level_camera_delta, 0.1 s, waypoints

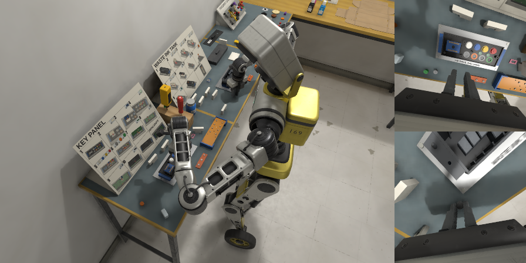R 238 1089 1140, 0 100 1, 83 0 56, 16. L -53 988 649, 0 100 0, 44 0 90, 18. Base. Camera 1960, 1 78 62, 100 -2 0

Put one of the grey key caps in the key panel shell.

R500500499500498500494 L500500501 B500500500
